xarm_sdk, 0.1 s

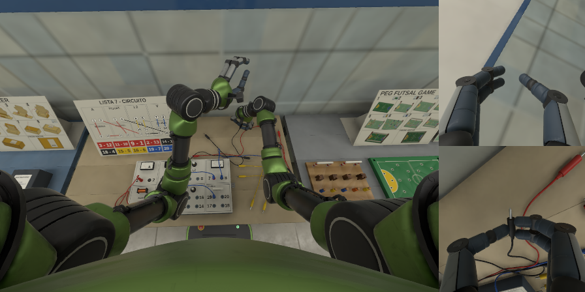R 632 -121 48, 9 2 -100, -39 -92 -5, 6, tips 0 -12 129, 12 12 130, -12 11 131. L 560 -77 471, 77 -61 16, -8 -35 -93, 23, tips 0 21 146, 12 -20 147, -12 -19 147. Base. Head 0 62. Camera 96 0 825, 47 0 -88, 0 -100 0
right.set_servo_cartesian([632.4, -120.9, 48.2, -176.9, -4.4, -23.4])
right.set_gripper_position(42)
right.move_thumb(0.0, -11.8, 128.6)
right.move_index(11.5, 11.7, 130.4)
right.move_middle(-11.5, 11.3, 130.8)
left.set_servo_cartesian([559.6, -77.5, 471.0, -80.1, -18.9, -131.8])
left.set_gripper_position(156)
left.move_thumb(0.0, 20.8, 145.8)
left.move_index(11.5, -19.6, 146.7)
left.move_middle(-11.5, -19.3, 146.5)
base.move(0.0, 0.0, 0.0)
head.move(0.0, 62.0)

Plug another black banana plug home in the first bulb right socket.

right.set_servo_cartesian([638.8, -84.5, 43.7, -177.6, -7.3, 0.7])
right.set_gripper_position(0)
right.move_thumb(0.0, -6.6, 126.1)
right.move_index(11.5, 7.1, 128.4)
right.move_middle(-11.5, 6.6, 128.6)
left.set_servo_cartesian([559.5, -77.5, 471.0, -80.1, -18.8, -131.8])
left.set_gripper_position(158)
left.move_thumb(0.0, 20.9, 145.7)
left.move_index(11.5, -19.7, 146.7)
left.move_middle(-11.5, -19.9, 146.5)
